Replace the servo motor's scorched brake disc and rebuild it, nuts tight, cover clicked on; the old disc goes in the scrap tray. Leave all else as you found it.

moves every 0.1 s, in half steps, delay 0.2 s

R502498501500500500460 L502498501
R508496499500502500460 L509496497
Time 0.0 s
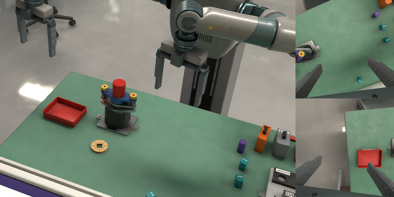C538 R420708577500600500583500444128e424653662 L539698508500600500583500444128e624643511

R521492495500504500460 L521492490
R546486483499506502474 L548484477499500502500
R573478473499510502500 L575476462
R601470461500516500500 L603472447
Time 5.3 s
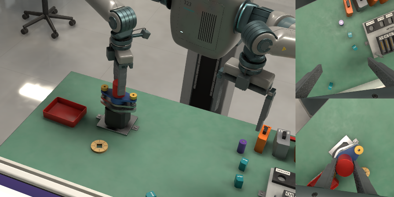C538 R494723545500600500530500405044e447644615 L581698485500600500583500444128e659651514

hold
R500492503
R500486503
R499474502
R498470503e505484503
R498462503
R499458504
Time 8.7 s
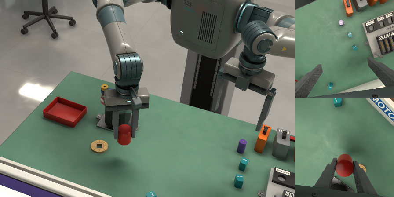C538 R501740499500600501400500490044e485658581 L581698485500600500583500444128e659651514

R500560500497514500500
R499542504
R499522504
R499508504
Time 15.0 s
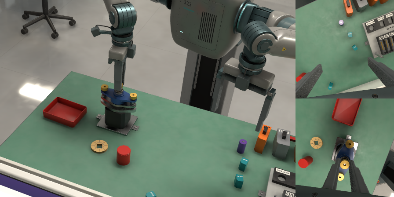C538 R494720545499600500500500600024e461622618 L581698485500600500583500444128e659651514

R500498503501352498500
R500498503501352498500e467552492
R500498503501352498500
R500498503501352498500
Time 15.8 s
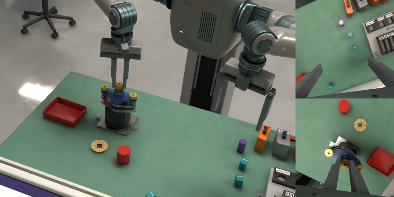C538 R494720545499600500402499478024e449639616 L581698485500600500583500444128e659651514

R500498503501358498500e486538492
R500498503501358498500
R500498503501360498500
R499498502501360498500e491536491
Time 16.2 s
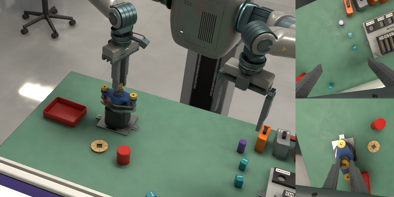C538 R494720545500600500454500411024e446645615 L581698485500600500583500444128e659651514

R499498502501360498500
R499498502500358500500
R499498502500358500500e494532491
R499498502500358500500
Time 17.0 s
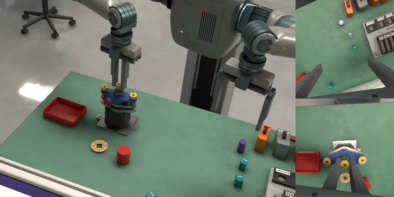C538 R494720545500600500594500467024e443656614 L581698486500600500583500444128e659651514

R499498502500488500510
R499498502500556500508
R500498503500606500500
R502498504500632500500e506476502
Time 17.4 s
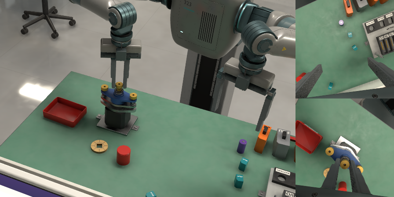C538 R494720545500600500600500503034e443657613 L581698485500600500583500444128e659651514

R499498504500640500500
R499498504500642500500
R499498504500642500500e508474503
R500498503500642500500
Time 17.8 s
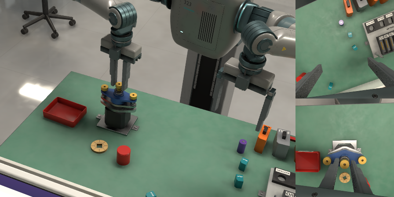C538 R494720545500600500573500432032e444653614 L581698486500600500583500444128e659651514

R499498502500640500500
R500498503500640500500e512470504
R500498503499640502500
R499498504499642502500
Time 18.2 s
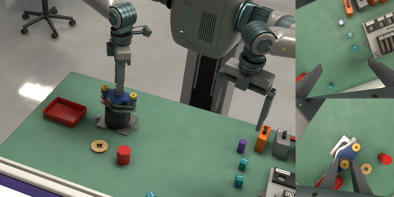C538 R494720545500600501496501400032e446647615 L581698485500600500583500444128e659651514

R499498504497642500500e512470504
R498498503498642499500
R499498502498644499500e518462503
R499498502500646500500
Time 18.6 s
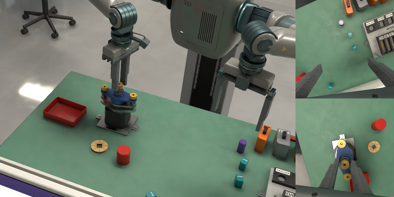C538 R494720545500600500422500438032e448641616 L581698485500600500583500444128e659651514

R500498503500648500500
R500498503500648500500e528458502
R500498503500648500500
R499496504499648502500
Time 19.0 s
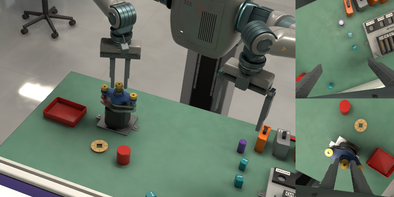C538 R494720545500600500402500521032e452634617 L581698485500600500583500444128e659651514

R499496504499648502500
R499498504500648500500
R499498502500648500500e543454498
R499498502500648500500
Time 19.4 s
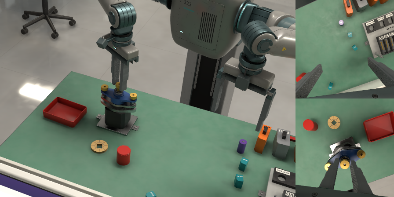C538 R494720545500600500456500590032e458626618 L581698486500600500583500444128e659651514

R499498502499644502500
R500498503500608500500
R499498504500556500468
R498498503500480500500
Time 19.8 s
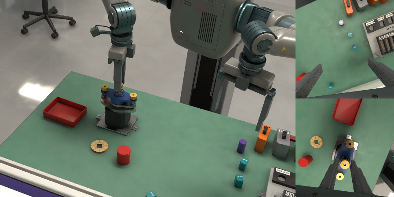C538 R494720545500600500541500591032e466617618 L581698485500600500583500444128e659651514

R498498503500414500500
R498498503500372500500
R498498503500356500500
R499498502500354500500e459552493
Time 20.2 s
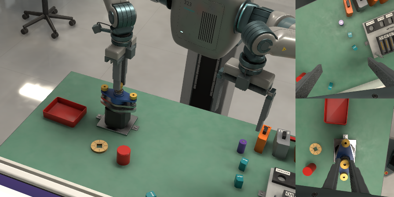C538 R494720545500600500526500596024e462621618 L581698485500600500583500444128e659651514

R499498502500352500500
R499498502501352498500
R499498502501352498500
R499498502501352498500e471550492
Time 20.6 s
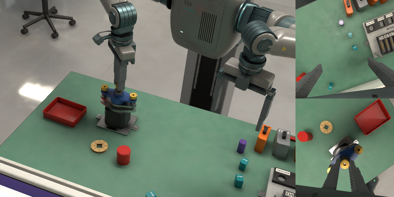C538 R494720545499600500442499581024e455629617 L581698486500600500583500444128e659651514

R499498502498352499500
R499498502498352499500
R499498502498352499500e479544492
R499498502501354498500
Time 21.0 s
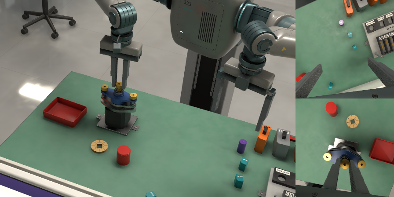C538 R494720545499600500400499505024e450637617 L581698486500600500583500444128e659652514

R499498502501356498500
R500498503501358498500
R500498503500360497500e487538494
R500498503500360497500
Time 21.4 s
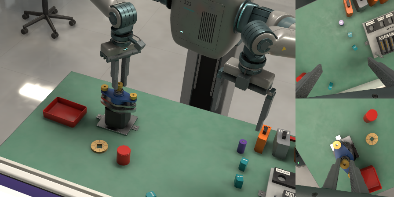C538 R494720545499600500433500426024e447644615 L581698486500600500583500444128e659651514

R500498503501360498500
R500498503500360500500e492534490
R500498503500358500500
R500498503500358500500
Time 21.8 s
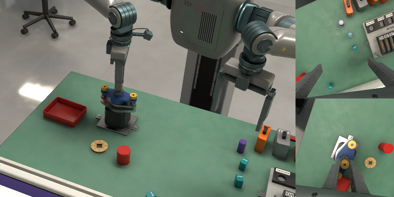C538 R494719545500600500512500401024e445650615 L581698485500600500583500444128e659652514

R500498503500358500500e496528492
R500498503500360500500
R500498503500360500500
R500498503500374500500
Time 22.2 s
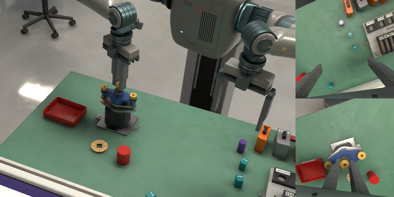C538 R494719545500600500583500444024e444655614 L581698485500600500583500444128e659651514

R499498504500416500500
R499498504500460500500
hold
hold
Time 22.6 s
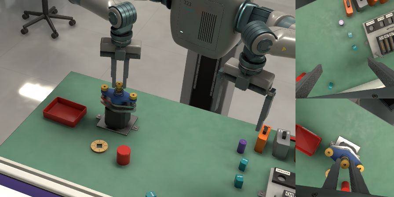C538 R494719545500600500600500507024e443659613 L581698485500600500583500444128e659651514

hold
R499498504500546500510e506486499
R500500503500594500508
R500500503500630500500
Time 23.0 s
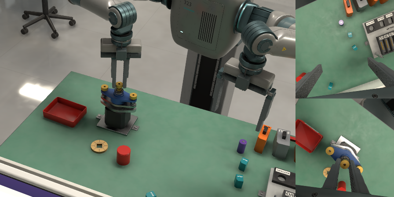C538 R494719545500600500600500508024e443658613 L581698485500600500583500444128e659651514

R500498503500638500500
R498498503500640500500e506476502
R499498502500640500500
R499498502500642500500e509470504
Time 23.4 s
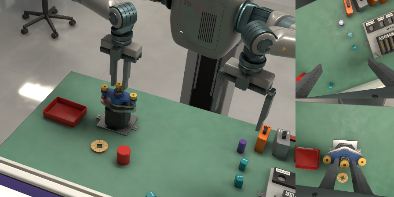C538 R494720545500600500579500438032e444654614 L581698486500600500583500444128e659651514

R500498503498642499500
R500498503498642499500
R500498503498640499500e509470504
R498498503500640500500
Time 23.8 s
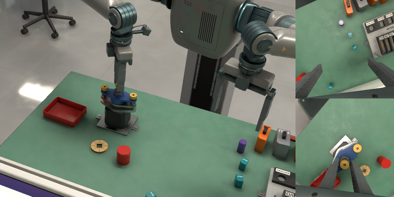C538 R494720545500600500505500400032e445648615 L581698485500600500583500444128e659652514

R500498503500640500500
R500498503500642500500
R500498503500644500500e518464503
R498498503500646500500
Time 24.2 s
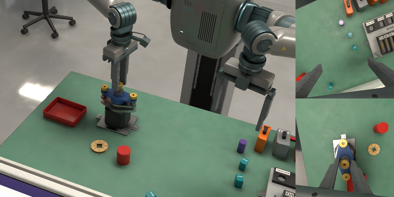C538 R494720545500600500428500431032e448643616 L581698486500600500583500444128e659651514

R498498503499648502500
R500498503499648502500e525460503
R500498503499648502500
R500498503500648500500
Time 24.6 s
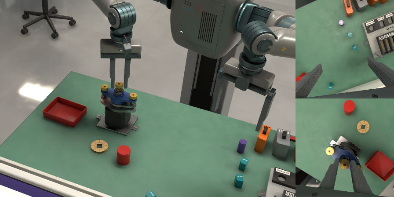C538 R494720545500600500401500512032e451635617 L581698486500600500583500444128e659651514

R498496503500648500500e530456502
R498496503500648500500
R500498503499648502500
R500498503499648502500
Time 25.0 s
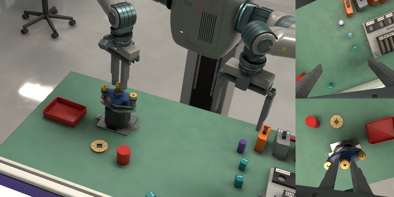C538 R494720545500600501448500585032e457627618 L581698485500600500583500444128e659651514

R500498503499648502500e550452498
R499498502500624500500
R499498502500578500500
R499498502500512500468
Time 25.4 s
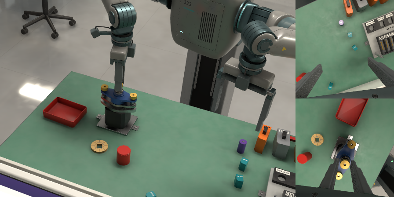C538 R494720545500600500534500594032e464618618 L581698485500600500583500444128e659652514

R499498504500440500500
R498498503498386499500
R498498503498360499500
R498498503500352500500e456554494
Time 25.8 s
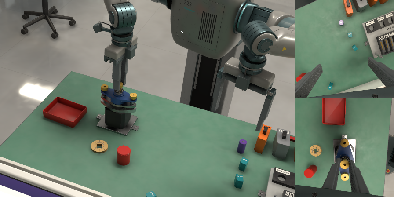C538 R494720545499600500535500594025e462620618 L581698486500600500583500444128e659651514

R498498503500352500500
R499498502500352500500
R499498502500352500500e467552492
R499498502501352498500
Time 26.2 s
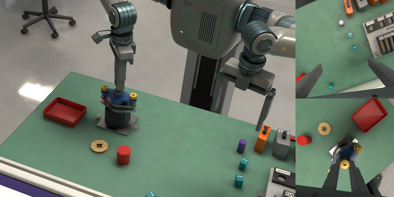C538 R494720545500600500449500586025e455629618 L581698486500600500583500444128e659651514

R499498502501352498500
R499498502500352500500e477546491
R499498502498352499500
R499498502498354499500
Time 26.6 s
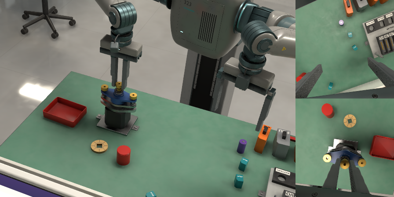C538 R494719545500600501401500514025e450637616 L581698486500600500583500444128e659651514

R499498502498356499500e484542491
R499498502501358498500
R500498503501358498500
R500498503501358498500e491534491
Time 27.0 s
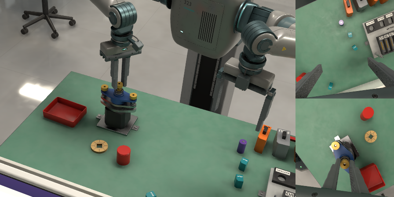C538 R494719545500600500426500432025e447644616 L581698486500600500583500444128e659651514

R500498503500358500500
R500498503500360500500
R500498503500360500500
R500498503501360498500e494532491
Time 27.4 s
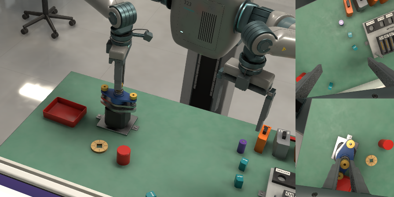C538 R494719545499600500503500400025e445650615 L581698485500600500583500444128e659651514

R500498503501358498500
R500498503501358498500
R500498503500358500500
R500498503500362500500e499526492
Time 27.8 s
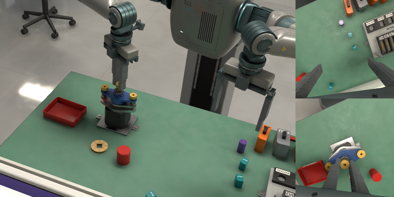C538 R494719545500600500578500437025e444655614 L581698486500600500583500444128e659651514

R499498504500398500500
R499498504500448500510
R499498504500518500508
R500498503500580500500
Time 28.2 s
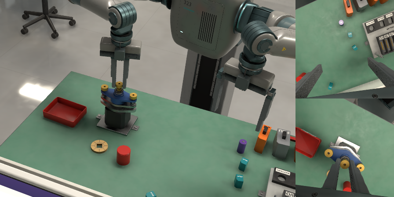C538 R494719545500600500600500505024e443658613 L581698485500600500583500444128e659652514

R499498502500620500500e506478502
R499500502500636500500
R500498503500640500500
R499498504500642500500
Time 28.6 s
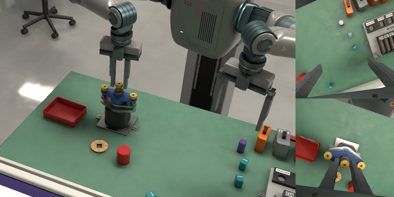C538 R494719545500600500592500460033e444655614 L581698486500600500583500444128e659652514

R500498503500642500500e508472503
R500498503499642502500
R500498503499640502500
R499498504500640500500
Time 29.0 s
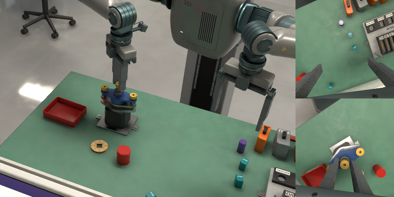C538 R494719545500600501530501405033e445650614 L581698486500600500583500444128e659651514

R499498502498640499500e511470505
R498498503498642499500
R500496503499642502500
R500496503500644500500
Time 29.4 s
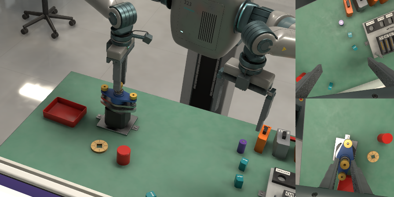C538 R494720545500600500448500415033e447645616 L581698485500600500583500444128e659652514

R500498503500646500500e519462501
R499500502500646500500
R498498503499648502500
R499498504499648502500
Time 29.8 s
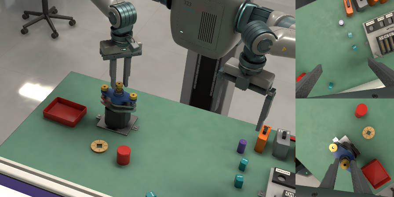C538 R494719545500600501401500486033e450638616 L581698485500600500583500444128e659651514

R499496504499648502500e529456503
R500498503500648500500
R499498502500648500500
R499498502500648500500
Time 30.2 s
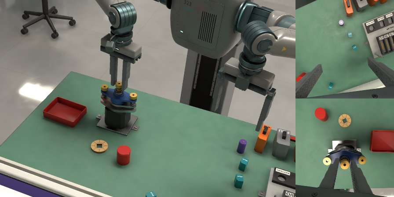C538 R494719545500600500427500568033e454630617 L581698486500600500583500444128e659651514

R498498503499648502500e542452500
R499498504499648502500
R500498503499632502500
R500498503500588500500
